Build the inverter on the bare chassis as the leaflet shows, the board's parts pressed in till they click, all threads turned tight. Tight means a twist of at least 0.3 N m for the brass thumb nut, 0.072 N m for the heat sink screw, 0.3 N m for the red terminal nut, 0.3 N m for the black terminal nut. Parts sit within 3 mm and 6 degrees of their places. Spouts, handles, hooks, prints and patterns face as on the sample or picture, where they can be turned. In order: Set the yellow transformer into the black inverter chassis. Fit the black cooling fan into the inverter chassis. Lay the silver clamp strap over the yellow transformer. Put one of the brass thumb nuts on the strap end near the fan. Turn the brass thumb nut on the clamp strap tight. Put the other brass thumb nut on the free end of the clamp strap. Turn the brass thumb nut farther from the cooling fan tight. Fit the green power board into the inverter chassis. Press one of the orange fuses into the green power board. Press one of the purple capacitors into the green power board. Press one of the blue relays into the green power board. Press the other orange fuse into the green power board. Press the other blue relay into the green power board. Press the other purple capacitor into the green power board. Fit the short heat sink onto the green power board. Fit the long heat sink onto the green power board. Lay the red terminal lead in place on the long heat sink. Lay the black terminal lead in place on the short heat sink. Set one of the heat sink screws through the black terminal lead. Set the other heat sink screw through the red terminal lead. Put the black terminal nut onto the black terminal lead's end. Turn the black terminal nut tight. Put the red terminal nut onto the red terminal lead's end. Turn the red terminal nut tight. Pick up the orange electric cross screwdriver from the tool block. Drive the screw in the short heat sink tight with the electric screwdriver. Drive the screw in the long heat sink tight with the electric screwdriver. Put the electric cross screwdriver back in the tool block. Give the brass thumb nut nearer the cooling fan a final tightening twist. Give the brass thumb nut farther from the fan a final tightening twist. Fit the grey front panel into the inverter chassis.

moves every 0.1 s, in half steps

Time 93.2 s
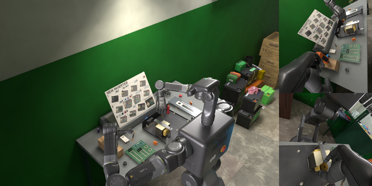C535 R539805621501600500511500401011t515528624i515562625m507545563r490543556l478541551e608756624 L466773520500600500498500400020t517478607i517428608m506457574r490460566l479461559e475740421

R426484476501468502500e398486475
R449500483501478502500
R473516491500488500500
R493516500500494500500
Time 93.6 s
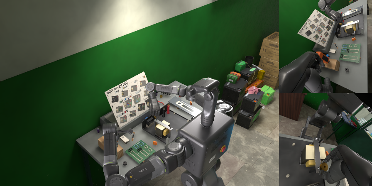C535 R529806618501600500525500403011t515528624i515562625m507545563r490543556l478541551e591755620 L466773520500600500498500400020t517478607i517428608m506457574r490460566l479461559e475740421

R501506502
hold
hold
hold
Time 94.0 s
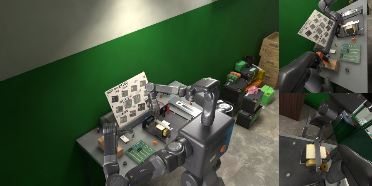C535 R529807618500600500526500403011t515528624i515562625m507545563r490543556l478541551e591756619 L466772520500600500498500400020t517478607i517428608m506457574r490460566l479461559e475740421

hold
R504498500
hold
R506498501
